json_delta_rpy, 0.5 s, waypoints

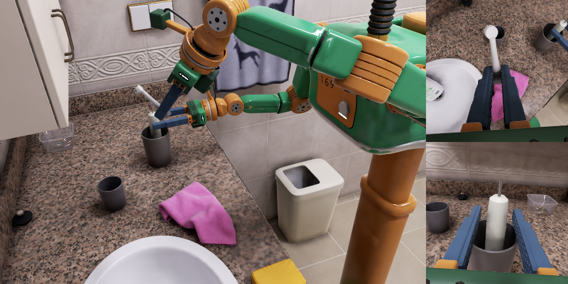R 476 -315 138, 99 -9 -6, -9 -100 -1, 44. L 494 -15 329, 39 -46 -80, -63 -77 13, 11. Camera 580 569 642, -24 -80 -56, -95 32 -5

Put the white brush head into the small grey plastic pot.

{"right": {"position": {"x": -30.8, "y": 31.8, "z": 28.9}, "rotation": {"roll": 1.6, "pitch": 9.0, "yaw": 4.0}, "grip": 0.39}, "left": {"position": {"x": 2.5, "y": -15.8, "z": -49.2}, "rotation": {"roll": -4.2, "pitch": 1.7, "yaw": 3.1}, "grip": 0.00}}
